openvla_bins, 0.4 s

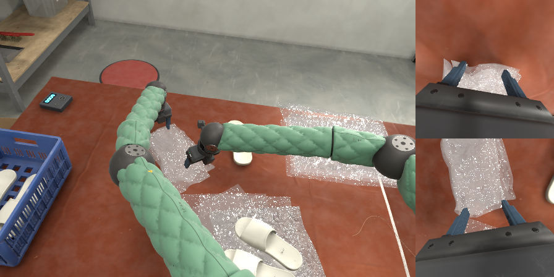R -40 82 1162, -29 42 86, 85 -30 43, 73. L -216 -39 1394, -6 69 72, 85 -34 40, 81. Camera 1004, 7 -69 -72

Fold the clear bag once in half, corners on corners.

139 129 141 101 156 138 149 128 127 129 129 121 120 185
